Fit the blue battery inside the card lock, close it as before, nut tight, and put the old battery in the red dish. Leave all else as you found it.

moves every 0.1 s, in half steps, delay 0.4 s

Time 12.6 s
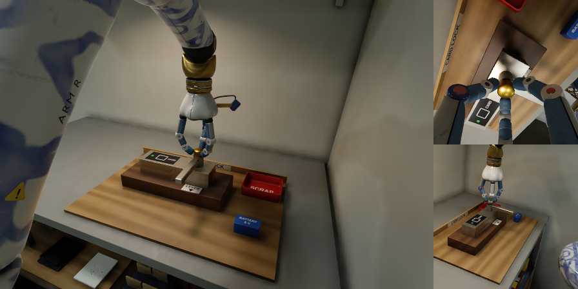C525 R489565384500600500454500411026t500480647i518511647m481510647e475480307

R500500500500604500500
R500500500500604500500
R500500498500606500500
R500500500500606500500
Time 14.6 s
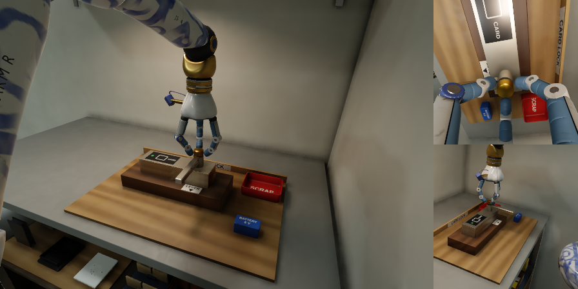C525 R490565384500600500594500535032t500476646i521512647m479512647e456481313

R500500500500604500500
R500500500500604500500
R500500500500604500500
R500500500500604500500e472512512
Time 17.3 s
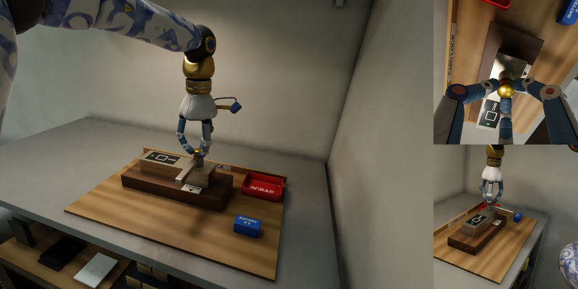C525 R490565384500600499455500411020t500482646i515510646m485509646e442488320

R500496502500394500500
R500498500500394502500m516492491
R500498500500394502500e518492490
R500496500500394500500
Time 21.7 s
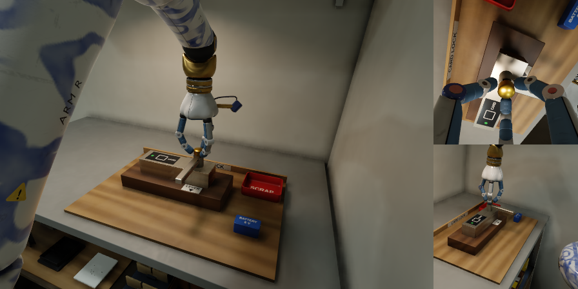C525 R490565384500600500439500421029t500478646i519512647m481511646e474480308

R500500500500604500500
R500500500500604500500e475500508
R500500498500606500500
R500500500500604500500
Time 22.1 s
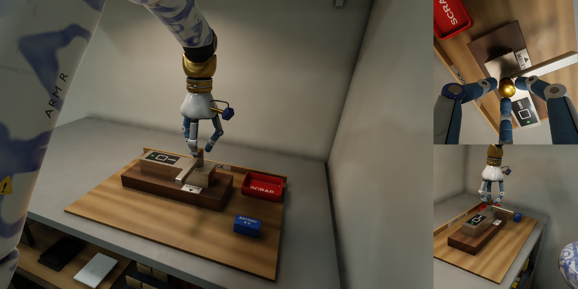C525 R490565384500600500401500488031t500477646i520512646m480511646e470479308

R500500500500604500500
R500500500500604500500
R500500500500604500500
R500500500500604500500
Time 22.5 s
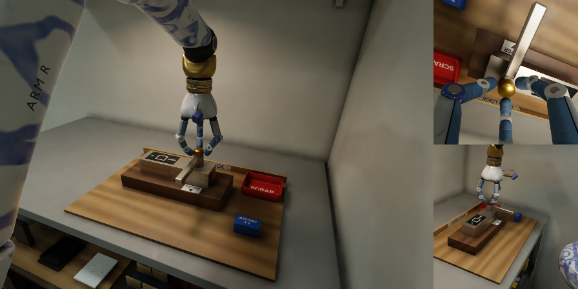C525 R489565384500600500422500563032t500476646i521512646m479512647e466479310

R500500500500604500500
R500498500500604500500
R500498500500604500500
R500500500500604500500
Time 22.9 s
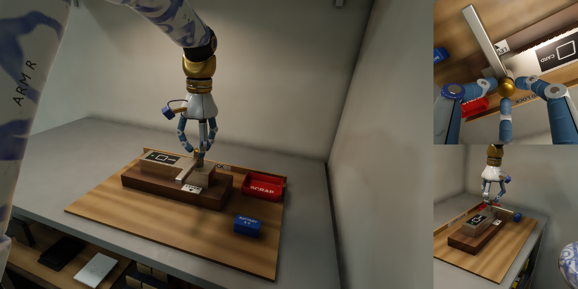C525 R490565384500600500501500600032t500476646i521512646m479512647e462480311

R500500500500604500500
R500500500500604500500
R500500500502604500500
R500500500502604500500e473506508
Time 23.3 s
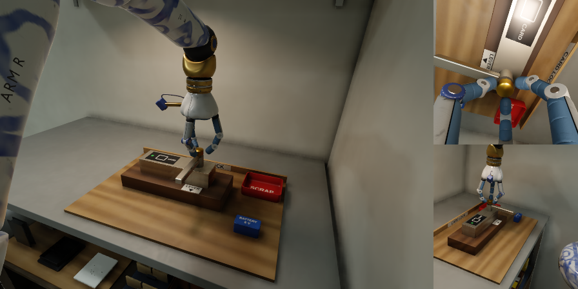C525 R490565384500600499565500576032t500476646i521512646m479512647e458481313

R500498498500606500500
R498500500500604500500
R500500500500604500500
R500500500500604500500
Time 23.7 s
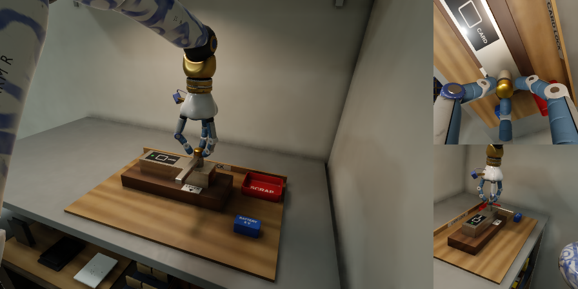C525 R490565384500600500600500496032t500476646i521512646m479512647e454482314

R500500500500604500500
R500500498500604500500
R500500498500604500500
R500500500500604500500
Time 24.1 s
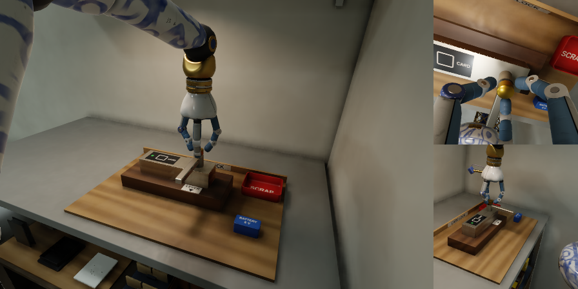C525 R490565384500600500574500432032t500476646i521512646m479512647e449484316

R500500500500604500500
R500500500498596500500
R500500500498560500500
R500500500
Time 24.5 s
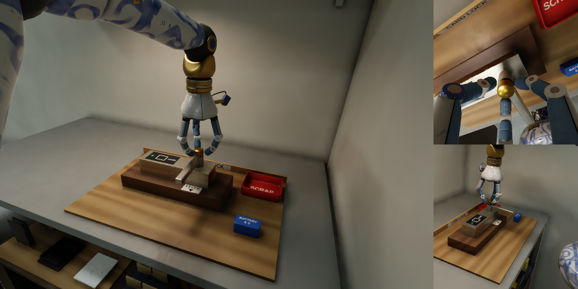C525 R490565384500600500493500400032t500476646i521512646m479512647e444486318

hold
R500498500500500500500
hold
Rt500502501i498499501m503498500
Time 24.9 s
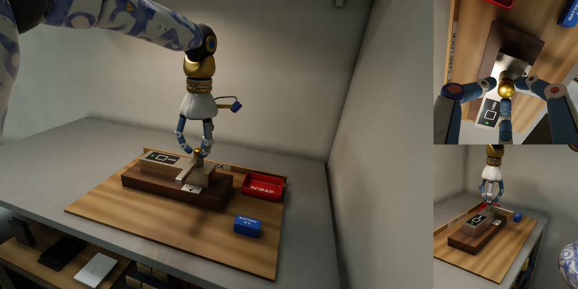C525 R490565384500600499449499414032t500476646i521512646m479512647e442488320

Rt500504501i497498501m505497500
Rt500505500i496498500m505497500
Rt500506500i495497500m505497500
Rt500506500i495497500m501500500
Rt500503498i495497497m505497497
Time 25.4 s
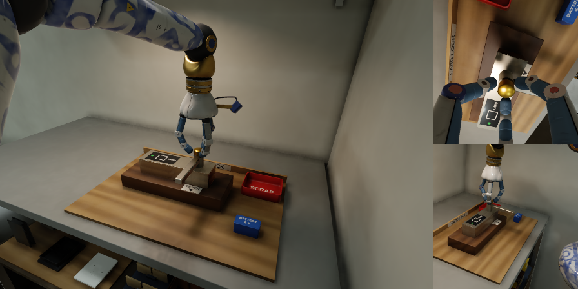C525 R490565384500600499449499414028t500478647i519511647m482510647e442488320

Rt500508496i489494494m512493494
Rt500509495i488493493m514492493
R500500500500492500500
R500498500502456500500m512494494
R502498500502416500500e512488491
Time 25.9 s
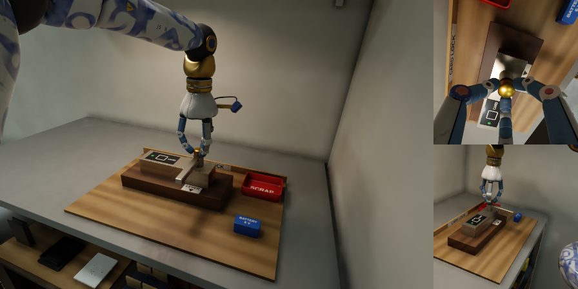C525 R490565384500600499449499414022t500482647i517510647m483509647e442488320

R502498500500398500500t500509496i488492493m513494493
R500498500500394498500t500510495i487492493m516493492
R502496500500394500500t500511495i485491492m517492491
R502496500500392500500t500512494i485490491m518492490
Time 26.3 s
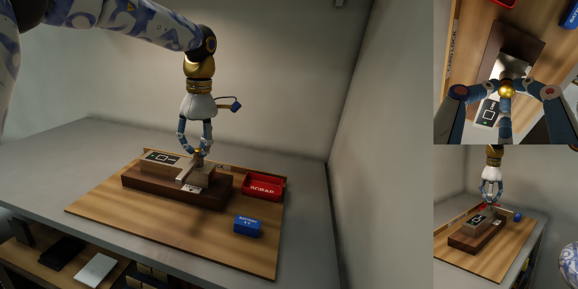C525 R489565384500600500470500405020t500483646i516510647m484508647e443487319

R502496500500392500500
R502496500500394500500
R502496502500394500500
R502496502502394500500
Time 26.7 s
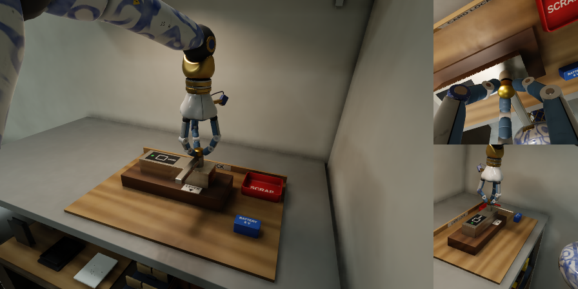C525 R489565384500600499549499413020t500483646i515510646m484508647e448484317

R500496502502394502500
R500496502500394500500m518494491
R500496502500394500500
R500496502500394500500
